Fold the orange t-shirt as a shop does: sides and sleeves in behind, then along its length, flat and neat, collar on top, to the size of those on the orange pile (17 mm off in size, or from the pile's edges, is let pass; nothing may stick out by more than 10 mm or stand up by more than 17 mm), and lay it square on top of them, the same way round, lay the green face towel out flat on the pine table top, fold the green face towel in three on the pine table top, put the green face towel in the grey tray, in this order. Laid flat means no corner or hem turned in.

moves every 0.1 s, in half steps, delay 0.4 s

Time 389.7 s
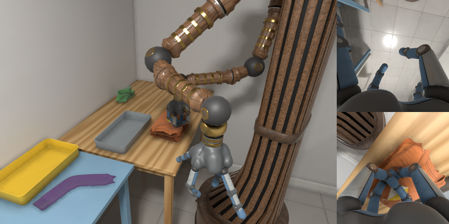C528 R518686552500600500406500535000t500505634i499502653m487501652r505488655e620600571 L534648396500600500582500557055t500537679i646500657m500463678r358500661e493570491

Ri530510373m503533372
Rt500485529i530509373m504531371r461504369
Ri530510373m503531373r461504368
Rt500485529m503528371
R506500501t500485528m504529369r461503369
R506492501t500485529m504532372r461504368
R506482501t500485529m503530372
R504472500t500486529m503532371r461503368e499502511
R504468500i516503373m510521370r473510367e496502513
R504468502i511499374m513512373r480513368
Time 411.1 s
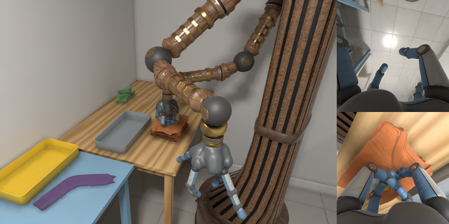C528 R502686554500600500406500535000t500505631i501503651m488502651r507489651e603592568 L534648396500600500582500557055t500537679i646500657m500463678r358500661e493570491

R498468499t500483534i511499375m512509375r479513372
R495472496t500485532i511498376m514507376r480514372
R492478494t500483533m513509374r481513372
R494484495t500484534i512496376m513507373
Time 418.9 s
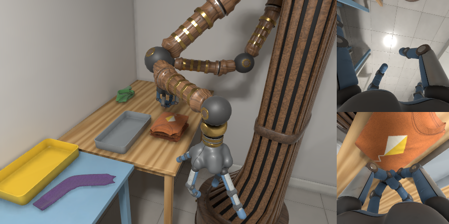C528 R502670580500600500406500534000t500505630i501505651m488504651r507490652e607597576 L534648396500600500582500557055t500537679i646500657m500463678r358500661e493570491

R518486569t500481528i517492376m507509376r482505373
R518490564i517493375m506509376
R515494552t500482528i517492376m507508374
R512496539t500484528i517493376m506510376
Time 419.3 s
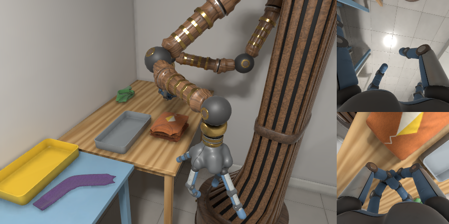C528 R506664599500600500406500534000t500505630i501505651m488504651r507490651e609599581 L534648396500600500582500557055t500537679i646500657m500463678r358500661e493570491

R507498521t500485527i517492377m506509376
Rt500484530i517493375
R503498499t500486527i517492376m507508374
Rt500485530i517493376m506510376
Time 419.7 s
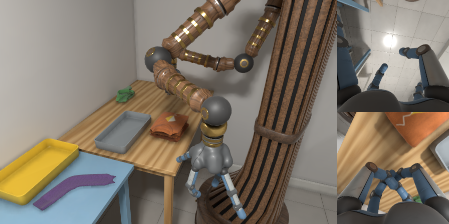C528 R509662611500600500406500535000t500502628i501505651m489504651r507490651e609600586 L534648396500600500582500557055t500537679i646500657m500463678r358500661e493570491

Rt500487527i517492377m506509376
Rt500485529i517493375 B506497506
Rt500486528i517492376m507508374 B516492517
Rt500487527i517493376m506510376 B527486529
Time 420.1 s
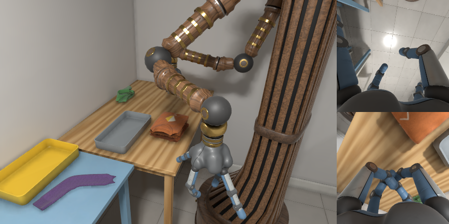C528 R509662615500600500406500534000t500502628i501505651m489504651r507490651e609600587 L534648396500600500582500557055t500537679i646500657m500463678r358500661e493570491

Rt500487525i517492377m506509376 B536481539
Rt500487526i517493375 B543478546
Rt500487526i517492376m507508374 B547477550
Rt500487527i517493376m505510376 B548476552
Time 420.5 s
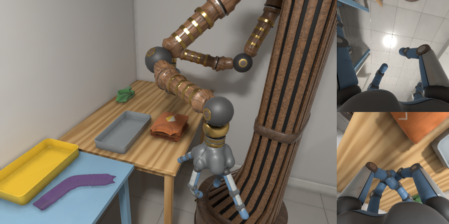C528 R507661615500600500405500532000t500502629i501505651m489504651r507490651e607600589 L536648396500600500581500559055t500537679i646500657m500463678r358500661e492570491

R502498496i517492377m506509376 B547477552
Ri517493375m505509376 B544479548
Ri517492377m506508374 B537482541
Ri517493377m505510376 B528485531
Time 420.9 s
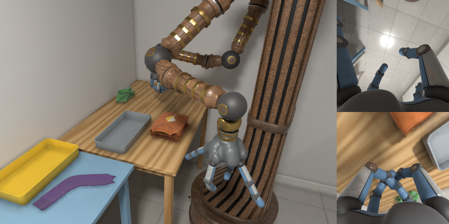C528 R489662617500600500402500519000t500503628i501505651m489504651r507490651e592600604 L548648405500600500572500570055t500537679i646500657m500463678r358500661e492570492

Ri516492377m506509376 B518490520
Rt500488526i517493376m505509376 B508496509
Rt500486530i517491377m506508374
Rt500488528i512491378m505510376
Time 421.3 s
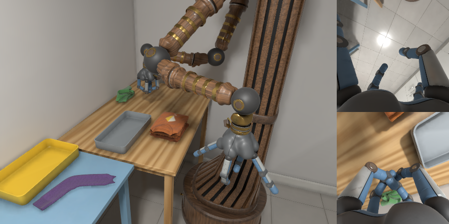C528 R470662614500600500400500504000t500504628i501505651m489504651r507490650e574600617 L559648413500600500561500580055t500537679i646500657m500463678r358500661e492570491

Rt500486531i517491376m506508376
Rt500488528i512491378m505508376
Rt500487528i517492377m506507374
Rt500487529i517492376m505511374
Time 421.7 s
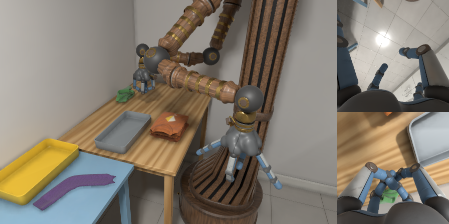C528 R465662613500600500400500501000t500502627i501506651m489504651r507491650e570600620 L562648416500600500558500582055t500537679i646500657m500463678r358500661e492570490

Ri516491377m506511375
Rt500487528i516492376m505511375
Rt500487529i513491375m506511375
Rt500486528i515490376m506507377r482504374
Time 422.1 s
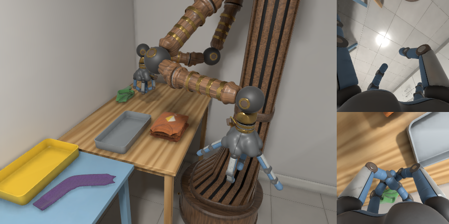C528 R466662613500600500400500501000t500502628i501506651m489504651r507491650e569600620 L562648415500600500558500582055t500537679i646500657m500463678r358500661e492570491

Rt500480532i494491392m505489389r505503387
Rt500448547i475491435m503468432r527500432
Rt500420549i493492494m501483491r511498491
Rt500400545i553495533m500542532r455500531
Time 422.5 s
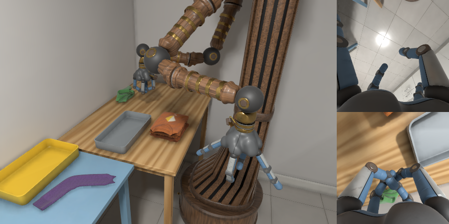C528 R466662613500600500400500501000t500503628i501506651m489504651r507491650e569600620 L562648415500600500558500582055t500537679i646500657m500463678r358500661e492570491

Rt500407542i620500534m509606539r390512528
Rt500429522i610500522m506604528r403514514
Rt500478499i569500495m507572500r432507499
Rt500492501i520501492m508531492r472507493
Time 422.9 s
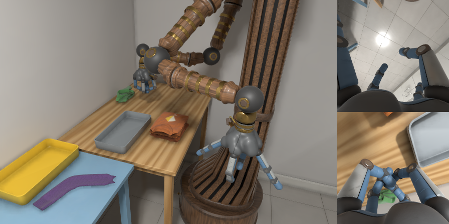C528 R465662613500600500400500501000t500495630i495499645m481498643r506480651e569600620 L562648416500600500558500582055t500537679i646500657m500463678r358500661e492570491

Rt500495502m507513495r488505496
Ri496501499m504501498r499504498
R503498508t500501501i497501499m502499499r500503499
R504498515500498500500t500501501i495501500m502496500r503503500
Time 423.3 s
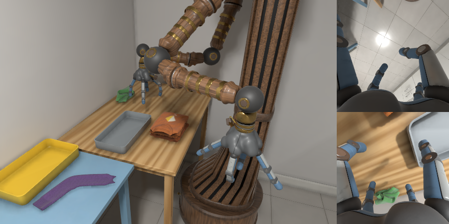C528 R466662613500600500400500501179t500400674i608498682m490598684r402491683e569600620 L562648415500600500558500582055t500537679i646500657m500463678r358500661e492570491

R504498520500496500500i497501500
R503498521500494500500t500503501i500501500m501499500
R504500524500494500500i496500500m501496500r503501500
R505500527500494500500t500504502r504501500
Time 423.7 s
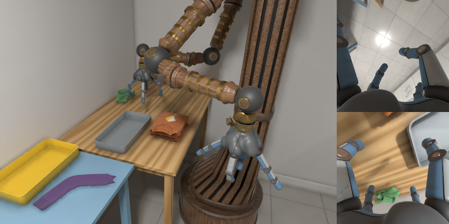C528 R465662613500600500400500501194t500394676i610499679m497608679r394496679e569600620 L562648416500600500558500582055t500537679i646500657m500463678r358500661e492570491

R504498529500494500500t500504502i496500500m501496500
R504498529499494502500t500504501i496500500m500496500r504501500
R503498530499494502500i496500500m501496500
R504498533500492500500t500502500i496500499m501496499r503501499
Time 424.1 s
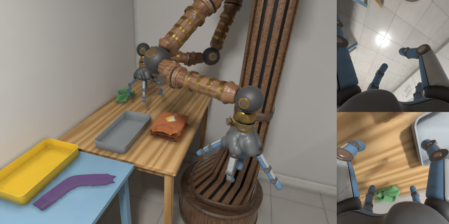C528 R466662618500600500400500497188t500397677i606500679m499605679r396498679e570600622 L562648416500600500558500582055t500537679i646500657m500463678r358500661e492570491

R503500535500492500500t500502500i496500499m501497499r503500499
R502500537500492500500t500502501i496500500m500496500r504500500
R502498537500492500500t500503500i495500500m500495500r505500500
R504498538500492500500t500505500i494500500m500494500r505500500
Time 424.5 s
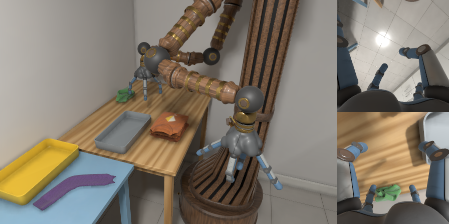C528 R466662624500600500400500492178t500402679i600500679m499599679r401499679e570601625 L562648416500600500558500582055t500537679i646500657m500463678r358500661e492570491

R503500539502492501500t500503500m500495500r505500500
R502498541502490501500t500504500i495500500m500495500r505500500
R502498543500490500500t500502500i494500500m500495500r505500500
R502498543500490500500t500504500i494500500m500495500r505500500
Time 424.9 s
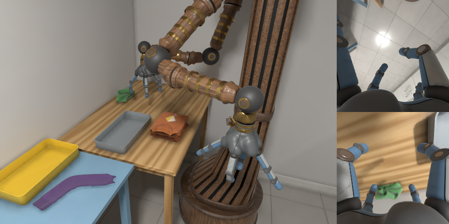C528 R466662632500600499401500485169t500405679i594500679m500594679r406500679e570602628 L562648416500600500558500582055t500537679i646500657m500463678r358500661e492570491

R502498543500490500500t500503500i495500500m500495500r505500500
R500498542500492500500t500505500i495500500m500495500r505500500e490496502
R500498542500492500500t500509500i495500500m500495500r505500500e488496501
R502498543500490500500t500503500i494500500m500494500r505500500e488498506
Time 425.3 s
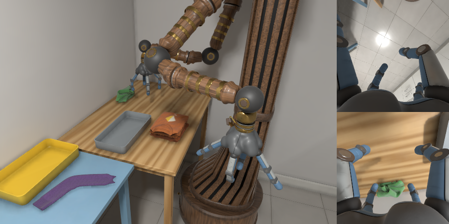C528 R466662640500600500402500479159t500409679i589500679m500588679r412500679e569602630 L562648416500600500558500582055t500537679i646500657m500463678r358500661e492570491

R502500546502490501500t500499500i498500500m500498500r501500500e489498508
R501500545502490501500t500502500i495500500m500495500r505500500
R499500544500490500500t500504500i495500500m500495500r505500500
R499500544500488500500t500507500i494500500m500495500r505500500
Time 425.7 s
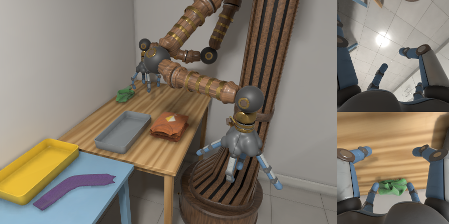C528 R465662651500600499404500471146t500416679i581500679m500581679r418500679e567602632 L562648416500600500558500582055t500537679i646500657m500463678r358500661e492570491

R499500544502488501500i495500500m500495500r505500500
R499500544501490503500t500505500i495500500m500495500r505500500
R497502543499490502500t500509500i496500500m500495500r505500500
R497502543500490500500t500501500i496500500m500496500
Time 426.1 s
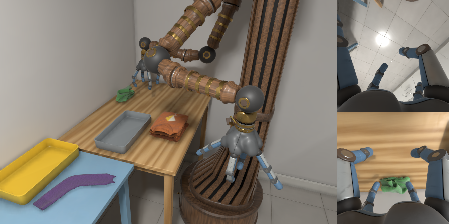C528 R465662660501600500407500463137t500419679i576500678m500576679r423500679e565601634 L562648416500600500558500582055t500537679i646500657m500463678r358500661e492570491

R497504543500488500500t500504499i490500499m500490499r510500499
R498506541502488501500t500503500i497500500m500497500r503500500
R496506540502490501500t500505500i496500500m500496500r505500500
R496506540500490500500t500506501i497500501m500497501r504500501
